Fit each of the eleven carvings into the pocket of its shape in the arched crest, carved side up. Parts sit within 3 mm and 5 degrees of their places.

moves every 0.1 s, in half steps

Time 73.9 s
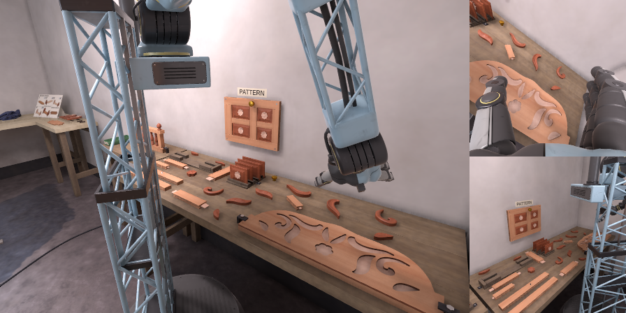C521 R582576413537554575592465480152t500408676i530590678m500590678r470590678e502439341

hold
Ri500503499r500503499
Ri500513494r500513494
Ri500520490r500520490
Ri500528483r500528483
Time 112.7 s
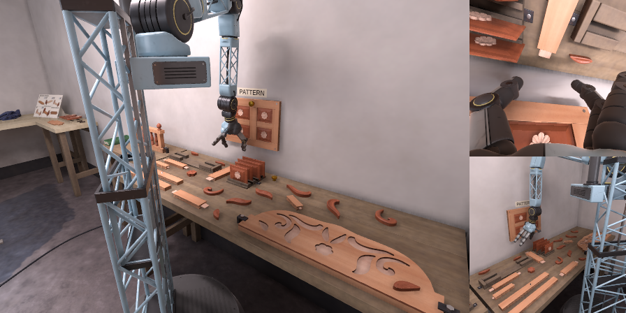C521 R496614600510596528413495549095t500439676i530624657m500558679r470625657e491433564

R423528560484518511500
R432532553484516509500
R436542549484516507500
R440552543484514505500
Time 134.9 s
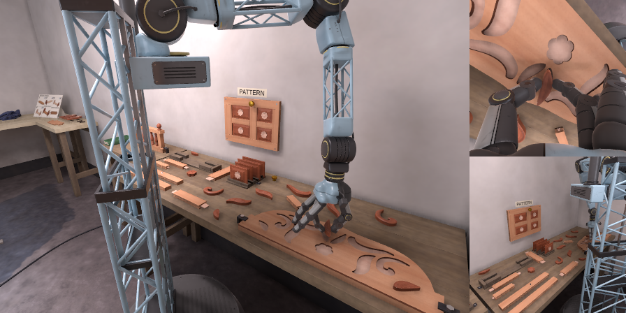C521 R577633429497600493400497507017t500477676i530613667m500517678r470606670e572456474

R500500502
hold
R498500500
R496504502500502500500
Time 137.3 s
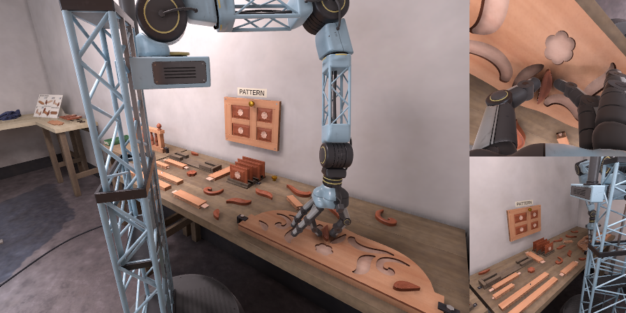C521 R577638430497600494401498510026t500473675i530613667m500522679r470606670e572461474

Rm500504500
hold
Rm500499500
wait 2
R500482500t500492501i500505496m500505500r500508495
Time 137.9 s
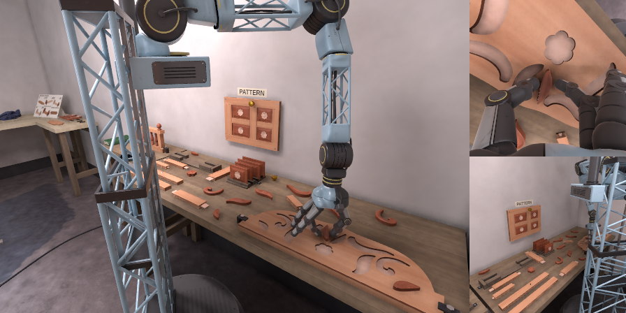C521 R577638430497600494401498510029t500471675i530613667m500524679r470606670e572461474

R500460502500502500500t500487501i500508493m500508500r500513492
R500442506498510494500t500493500i500508493r500513491
R502436510498520490500t500499500i500508494r500510492
R507450520499532484500t500504500r500506494e479470569
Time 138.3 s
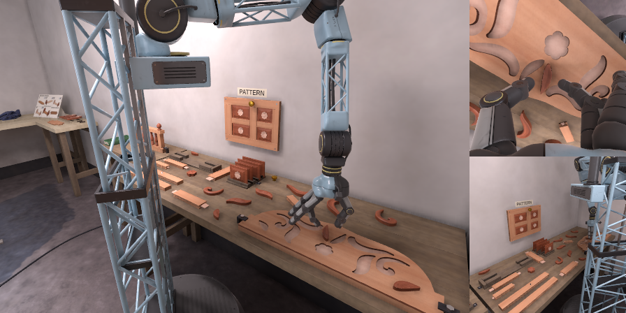C521 R577627431501600493402502518045t500462676i530621660m500531679r470620661e571450477

R511466528503544480500i500504497r500504496e476494585
R514476533505552476500r500503498e477498573
R518480539509566474500
R520484543515580475500
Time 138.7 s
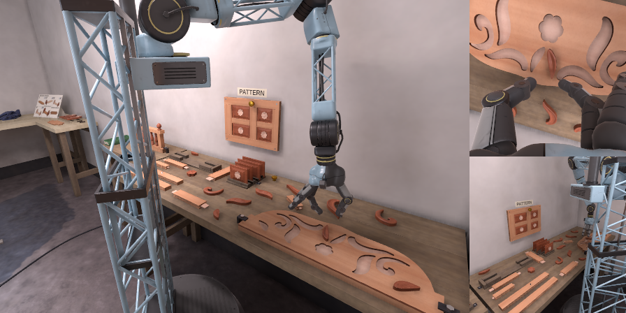C521 R580621438515599493418516555042t500466676i530625657m500531679r470625657e566448492

R522490549521586481500
R522494549527586487500
R522498547530586493500
R524500547532584498500
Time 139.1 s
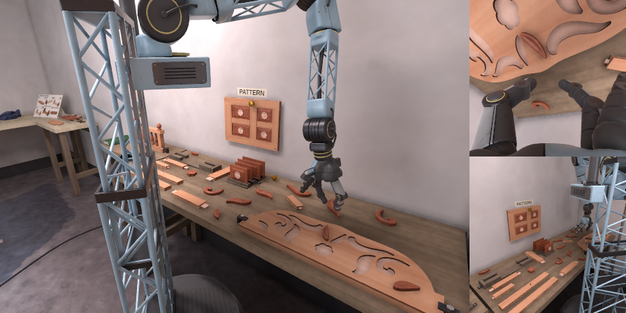C521 R585619449523597498472509596042t500466676i530625657m500531679r470625657e568441483

R524500549534584502500
R524498547534584504500
R524500547534584504500
R524500549536584504500
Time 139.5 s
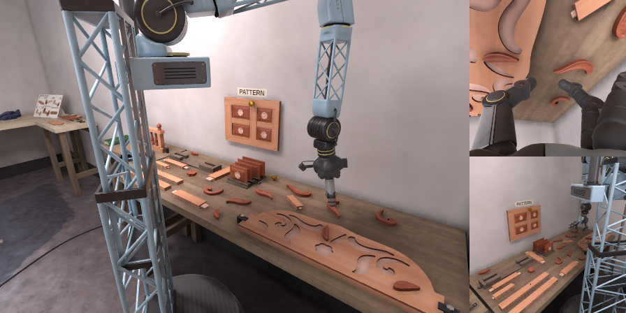C521 R591620460523597507536485592042t500466676i530625657m500531679r470625657e570437461

R524502549536584506500
R524504547535584510500
R524506547533582516500
R524510549531580523500
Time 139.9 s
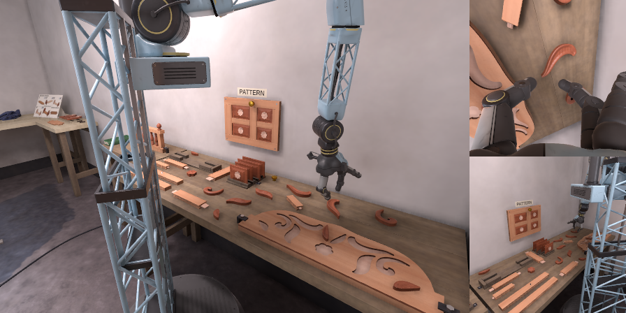C521 R596620471522596516585473546042t500466676i530625657m500531679r470625657e571439444

R526516551527580527500
R526522549521576531500
R520530543515564529500
R516536535509548524500
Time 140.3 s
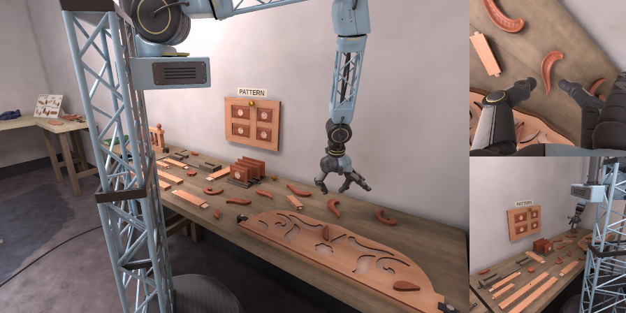C521 R601625481511597521599491489042t500466676i530625657m500531679r470625657e572447442

R507540518505526514500
R504536504
R500522498500500500500
R500506498
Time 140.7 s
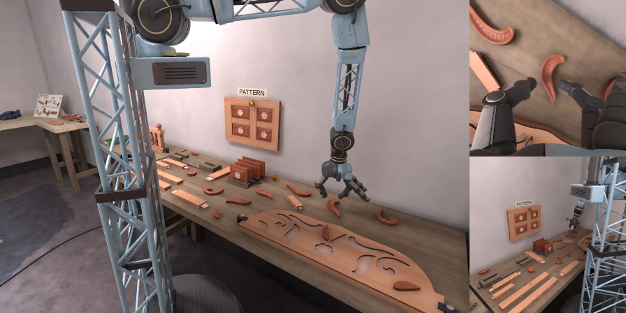C521 R602632484507597522597498477042t500466676i530625657m500531679r470625657e574454445

hold
hold
R500512502
R500526506
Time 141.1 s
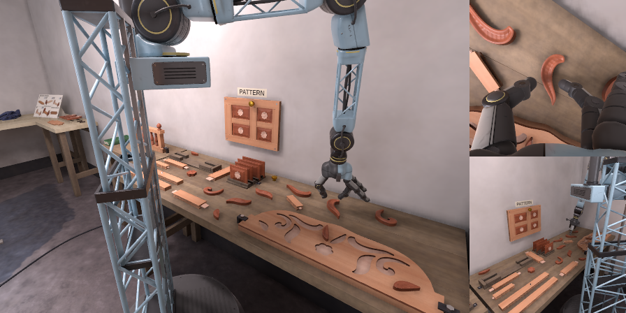C521 R602632484508597522597497477042t500466676i530625657m500531679r470625657e574455445

R498540508500498500500
R500546508
R498542504
R500528502
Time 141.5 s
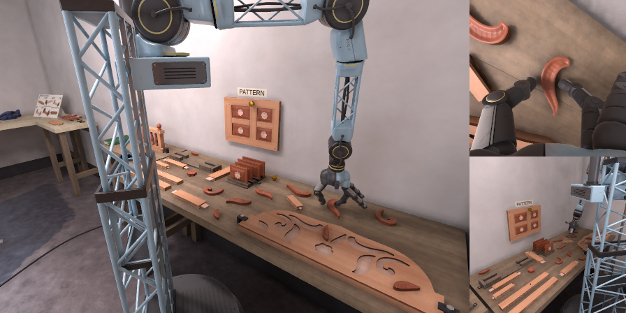C521 R602642485507597522598498478042t500466676i530625657m500531679r470625657e574464447

R500512500
R500504500
hold
hold
Rt500502500m500497500
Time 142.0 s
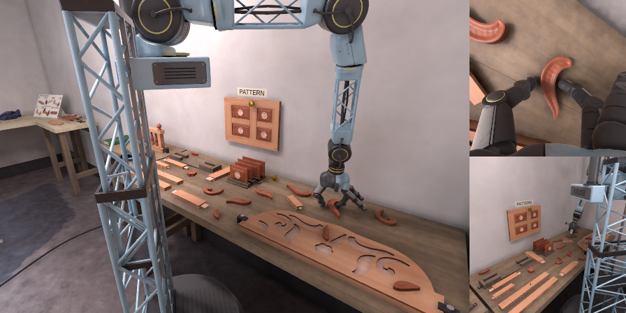C521 R602644485507597522598497478042t500466676i530625657m500531679r470625657e575466447

Rt500506500m500494500
hold
Rt500506500m500494500
Rt500506500m500494500
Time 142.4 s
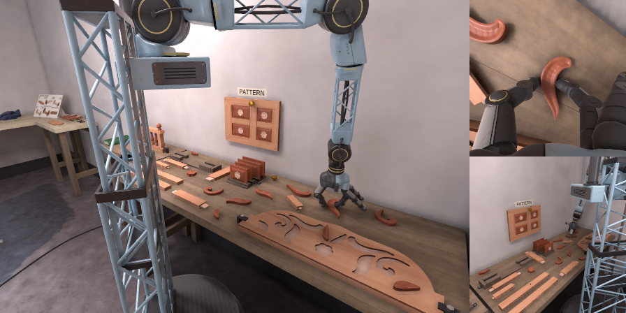C521 R602644485508597522598497478032t500471676i530625657m500526679r470625657e575466447

Rt500506500m500494500
Rt500502500m500498500
Rt500503499i500498501m500494498r500499501
R500496500i500496504r500496503
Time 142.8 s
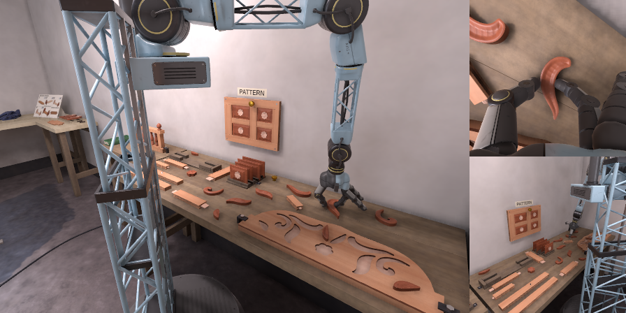C521 R602644485508597522598497478025t500474676i530623658m500523679r470624657e574466447

R500482500t500505498i500495504m500492497r500494505
R500462498i500492506m500493498r500494505
R500436492500498496500r500493506
R499422480498492492500t500504499i500493505r500494505
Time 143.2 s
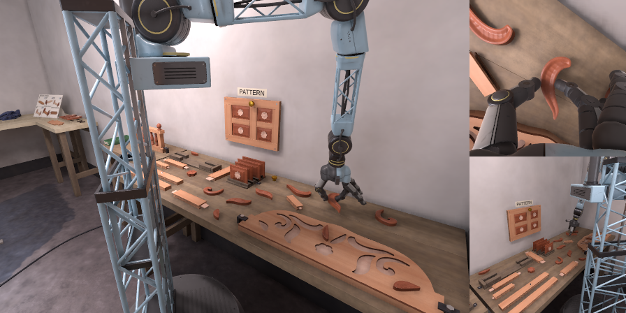C521 R602634484509597521598495479025t500475676i530615664m500523679r470617664e574458446

R499426446497480480500i500495504r500497502
R498442414495468470500r500501499
R499462388489458472500r500501499
R500480378485450481500r500498501
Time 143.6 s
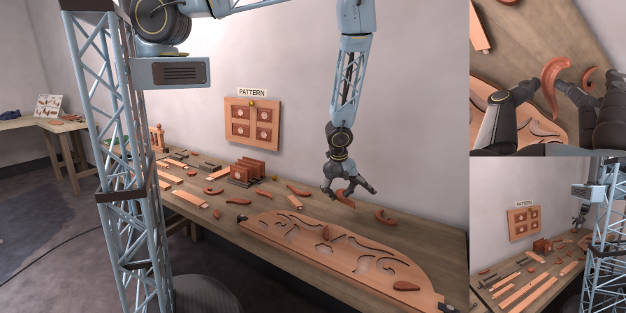C521 R602623468522596520597478501025t500475676i530611667m500523679r470615665e570445429

R502492378484446493500
R504498374482444501500
R506500372482444507500i500499500r500498501
R504502376484444511500
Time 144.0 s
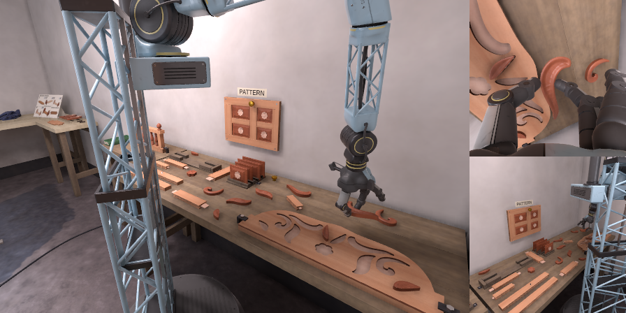C521 R603622441516597516587479544025t500475676i530611668m500523679r470612667e566443414

R505508388491446518500e476524421
R505512396497448526500e476542421
R506522412501456530500e479564429
R505532434503468526500
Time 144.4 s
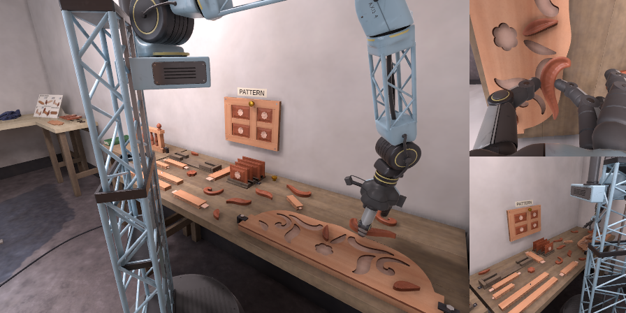C521 R603626416490598515564495577025t500475676i530610668m500523679r470611667e561452397

R502540462503482518500
R501540486502492508500
R500530500
R500512502
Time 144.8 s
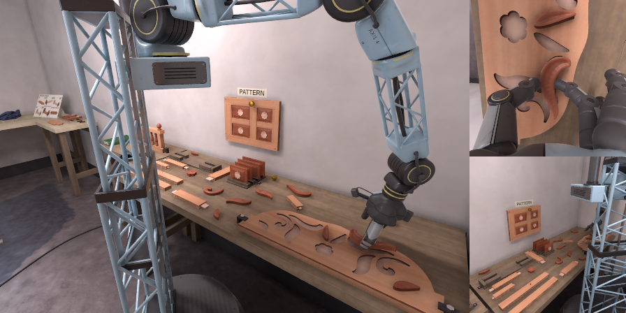C521 R604633413483597516559497581025t500475676i530610668m500523679r470611667e560464393

hold
hold
hold
R500504504
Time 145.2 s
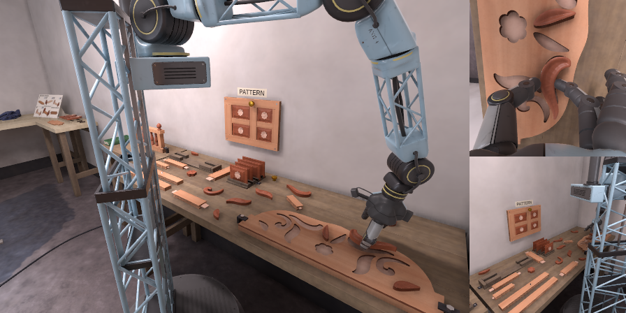C521 R604633413483597516559497580025t500475676i530610668m500523679r470611667e560464393

R500508508
R498514506
R498516502
R500514500
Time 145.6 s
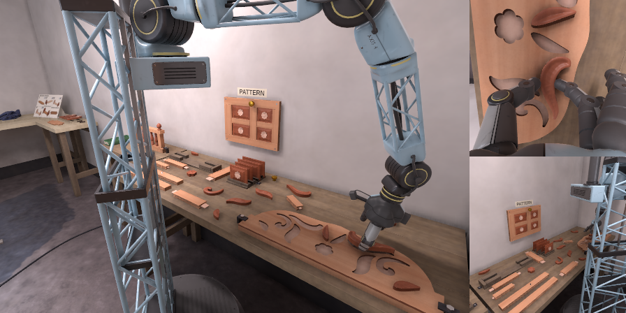C521 R603636414483597516559497580025t500475676i530610668m500523679r470611667e561467394

R502510500
R500508500
R498506500
hold
